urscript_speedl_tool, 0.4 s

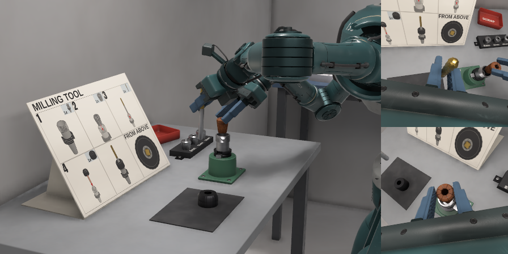R 90 430 1602, -71 65 -26, -35 -1 94, 31. L 18 361 1447, -56 65 51, 68 0 74, 11. Base. Camera 599, 0 28 96, 100 0 0

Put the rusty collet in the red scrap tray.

speedl(in_tool([-0.007, 0.201, -0.014, -0.21, 0.01, 0.19]), a=5) # right
rq_move(205) # right
speedl(in_tool([0.000, 0.000, 0.000, 0.00, 0.00, 0.00]), a=5) # left
rq_move(255) # left
set_base([0.000, 0.000, 0.000])
